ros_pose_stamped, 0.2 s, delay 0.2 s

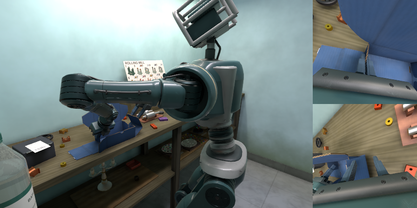R 474 -111 86, 50 28 -82, -24 -86 -44, 49. L 541 140 42, 62 -17 -77, -27 -96 0, 2. Base. Camera -116 735 449, 45 -85 -27, -89 -46 0
right_pose: {position: {x: 0.4736, y: -0.1113, z: 0.0864}, orientation: {x: -0.938, y: 0.176, z: -0.229, w: 0.193}}
right_gripper: {position: 0.0488}
left_pose: {position: {x: 0.5409, y: 0.1404, z: 0.0416}, orientation: {x: 0.931, y: -0.129, z: 0.339, w: 0.046}}
left_gripper: {position: 0.0021}
base: {forward: 0.0000, left: 0.0000, turn_left: 0.000}

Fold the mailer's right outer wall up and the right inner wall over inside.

right_pose: {position: {x: 0.4866, y: -0.0587, z: 0.0900}, orientation: {x: -0.914, y: 0.194, z: -0.289, w: 0.207}}
right_gripper: {position: 0.0611}
left_pose: {position: {x: 0.5405, y: 0.1397, z: 0.0408}, orientation: {x: 0.928, y: -0.129, z: 0.345, w: 0.047}}
left_gripper: {position: 0.0002}
base: {forward: -0.0001, left: 0.0001, turn_left: 0.000}
